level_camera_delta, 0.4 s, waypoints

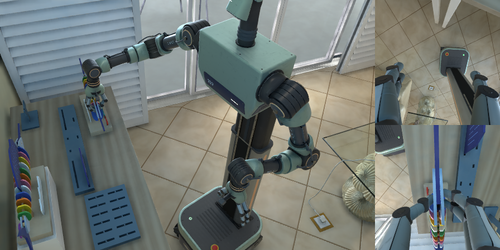R -418 1154 1231, -6 100 -1, -91 -5 -41, 11, tips 0 -13 145, 12 15 146, -12 14 146. L 206 1155 682, 0 100 0, -60 0 80, 126, tips 0 75 145, 12 -74 147, -12 -74 147. Base. Camera 1375, 2 72 70, 100 -3 0

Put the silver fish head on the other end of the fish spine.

R500520500501499500489t500528484i500478490m500476488 L500500500 B500500500
